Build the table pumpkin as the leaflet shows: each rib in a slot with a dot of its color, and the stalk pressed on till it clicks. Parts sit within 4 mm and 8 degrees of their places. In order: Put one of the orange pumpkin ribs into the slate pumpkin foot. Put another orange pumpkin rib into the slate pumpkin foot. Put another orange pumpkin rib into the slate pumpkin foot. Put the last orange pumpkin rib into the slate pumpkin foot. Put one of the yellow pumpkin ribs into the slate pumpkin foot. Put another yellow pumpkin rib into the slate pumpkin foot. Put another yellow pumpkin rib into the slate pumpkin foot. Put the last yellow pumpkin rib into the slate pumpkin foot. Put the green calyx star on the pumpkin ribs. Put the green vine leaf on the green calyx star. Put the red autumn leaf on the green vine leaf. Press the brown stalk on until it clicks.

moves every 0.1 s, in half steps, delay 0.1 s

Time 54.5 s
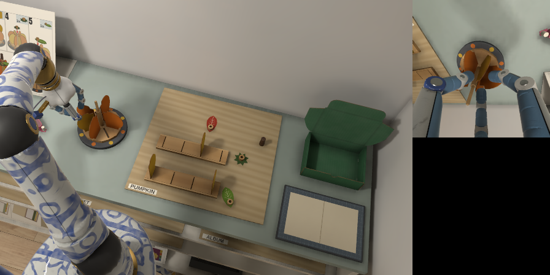C557 R429744425522597508447505585028t500478646i519511646m481511647e433650346

R611502454481454521500
R614508452478448524500
R615512453474444522500e549494508
R614514455472444519500
R608516454472446516500
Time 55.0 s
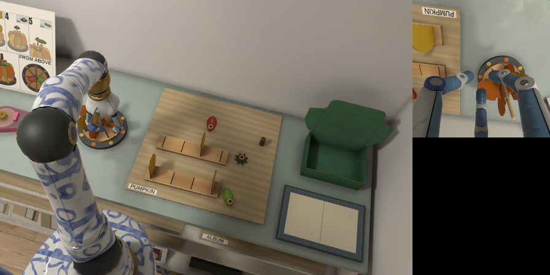C557 R458745412501600493415505553028t500478646i519511646m481511647e450646345

R604514458474454512500
R589512463482468507500
R570510471490482503500
R550506478
R531504487
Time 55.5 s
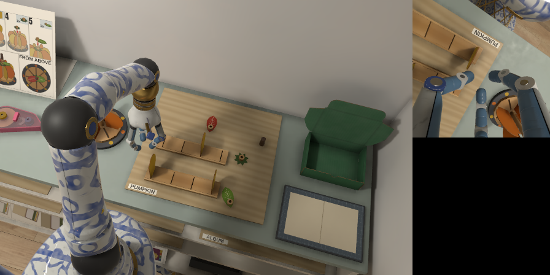C557 R482749401497597477403503524028t500478646i519511646m481511647e457647351

R515502493
hold
hold
hold
R500514503499500498500
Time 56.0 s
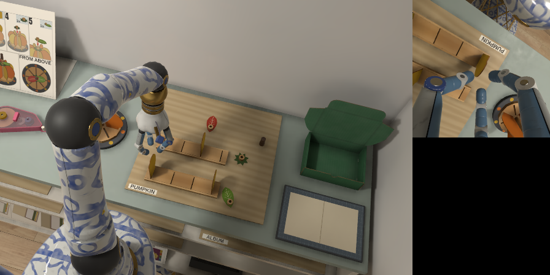C557 R485749400497597476403503524028t500478646i519511646m481511647e457647351

R500528503t500502500i498499500m502499500
R500534503499500498500t500504500i496498500m504498500
R500534500
R500532500t500504500i496498500m504497500
R503528500t500504500i496498500m504497500
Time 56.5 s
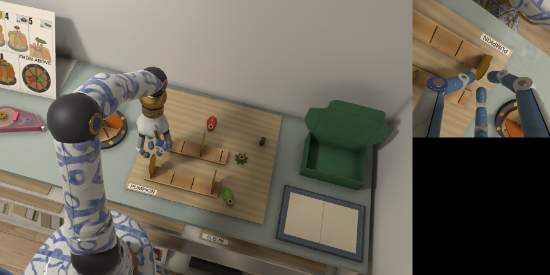C557 R485757400498597475403505524021t500482646i516509646m485509647e456650356

Rt500504500i496498500m504497500
R502504499t500504500i496498500m505498500
Rt500504500i496498500m505498500
Rt500504501i496498500m505498500
Rt500504501i496497500m505497500
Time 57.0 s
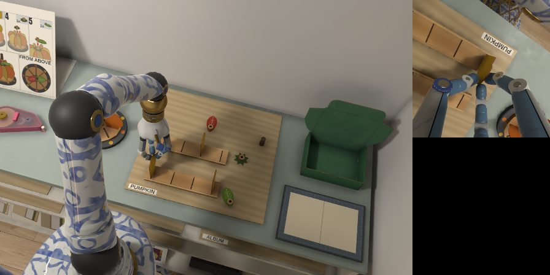C557 R485760400498597475403505524008t500488646i511506647m491506647e457651357

R500498500t500505500i496497500m505497500
R500490500t500500499i495497500m501499500
R500480500t500505497i495497497m506496496
R498464501t500512493i488493491m514491490e494492487
R495448504t500518490i482489486m521487484
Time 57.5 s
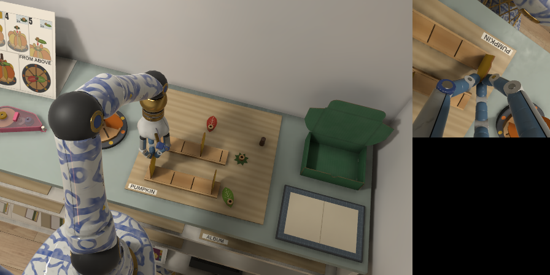C557 R485757400499597475403505524002t500490647i507504647m493504647e456649355

R486438520t500518490i481488485m521487484
R476432542498496501500
R461434568498490501500
R450438586500484500500
R441444593500478500500
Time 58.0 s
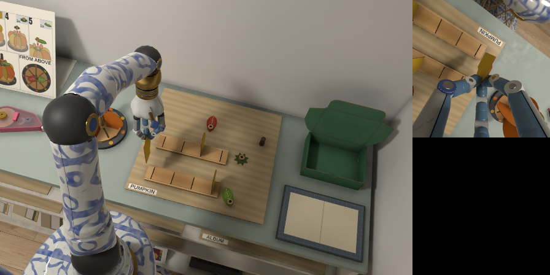C557 R479740411499597475402504519000t500492646i506504645m495504646e454650356

R436448597500472503500
R431450594500470503500
R424450587501468504500
R418450579501468504500
R412450573503468503500
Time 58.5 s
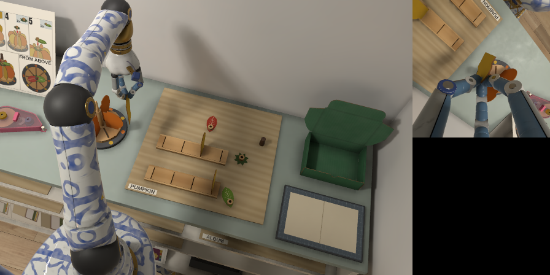C557 R460725436505597476400503493000t500492646i506504645m495504646e449662372

R410452564504468502500
R409460554508470503500
R414482545512472505500
R427510534514476504500
R445546521504478502500
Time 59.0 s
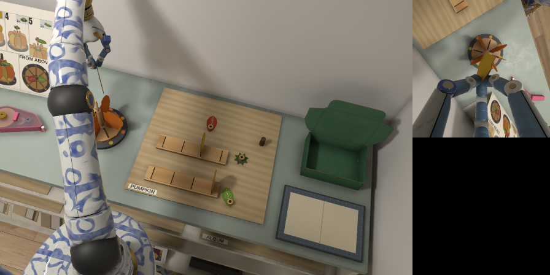C557 R437716451509598484406503466000t500492646i506504645m495504646e442676383

R459578511493478501500
R477602501487482500500e473522505
R492608491489486499500
R501594486494492500500
R504578489
